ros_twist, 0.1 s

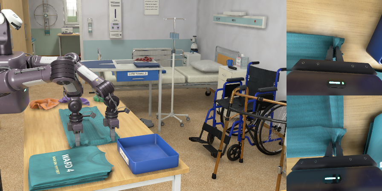R 379 -84 857, 0 1 -100, 18 -98 0, 9. L 562 -51 857, 0 0 -100, 18 -98 0, 8. Base. Camera 445 -1615 1530, 17 95 -27, 98 -18 0

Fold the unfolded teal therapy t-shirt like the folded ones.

right_twist: {linear: {x: 0.000, y: 0.000, z: 0.000}, angular: {x: -0.01, y: 0.03, z: -0.04}}
right_gripper: {position: 0.004}
left_twist: {linear: {x: 0.000, y: 0.000, z: 0.000}, angular: {x: 0.00, y: 0.00, z: 0.00}}
left_gripper: {position: 0.004}
cmd_vel: {linear: {x: 0.000, y: 0.000}, angular: {z: 0.00}}
